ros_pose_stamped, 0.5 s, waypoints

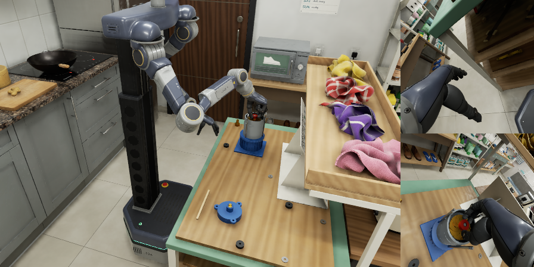R 497 12 1000, 1 0 -100, 82 57 0, 22, tips 10 27 124, 24 67 125, 6 62 124, -10 42 56, -22 41 51. L 191 288 669, 0 0 -100, -96 -29 0, 96, tips 15 12 123, 21 -106 124, 4 -106 125, -13 -107 122, -28 -104 102. Base. Camera 614 -1227 1655, -25 81 -53, 95 31 2
right_pose: {position: {x: 0.4969, y: 0.0122, z: 0.9997}, orientation: {x: 0.463, y: 0.886, z: 0.000, w: 0.004}}
right_gripper: {position: 0.0219}
right_thumb: {thumb_x: 0.0098, thumb_y: 0.0275, thumb_z: 0.1237}
right_index: {index_x: 0.0239, index_y: 0.0665, index_z: 0.1255}
right_middle: {middle_x: 0.0058, middle_y: 0.0621, middle_z: 0.1241}
right_ring: {ring_x: -0.0100, ring_y: 0.0421, ring_z: 0.0563}
right_little: {little_x: -0.0217, little_y: 0.0415, little_z: 0.0514}
left_pose: {position: {x: 0.1909, y: 0.2884, z: 0.6689}, orientation: {x: 0.805, y: -0.594, z: 0.000, w: 0.001}}
left_gripper: {position: 0.0960}
left_thumb: {thumb_x: 0.0150, thumb_y: 0.0120, thumb_z: 0.1231}
left_index: {index_x: 0.0211, index_y: -0.1057, index_z: 0.1242}
left_middle: {middle_x: 0.0040, middle_y: -0.1062, middle_z: 0.1253}
left_ring: {ring_x: -0.0126, ring_y: -0.1069, ring_z: 0.1215}
left_little: {little_x: -0.0282, little_y: -0.1044, little_z: 0.1022}
base: {forward: 0.0000, left: 0.0000, turn_left: 0.000}

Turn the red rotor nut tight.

right_pose: {position: {x: 0.4952, y: 0.0131, z: 0.9999}, orientation: {x: 0.113, y: 0.994, z: -0.003, w: 0.000}}
right_gripper: {position: 0.0237}
right_thumb: {thumb_x: 0.0117, thumb_y: 0.0269, thumb_z: 0.1237}
right_index: {index_x: 0.0238, index_y: 0.0683, index_z: 0.1256}
right_middle: {middle_x: 0.0059, middle_y: 0.0626, middle_z: 0.1237}
right_ring: {ring_x: -0.0102, ring_y: 0.0424, ring_z: 0.0560}
right_little: {little_x: -0.0212, little_y: 0.0411, little_z: 0.0516}
left_pose: {position: {x: 0.1905, y: 0.2887, z: 0.6688}, orientation: {x: 0.805, y: -0.594, z: 0.001, w: 0.001}}
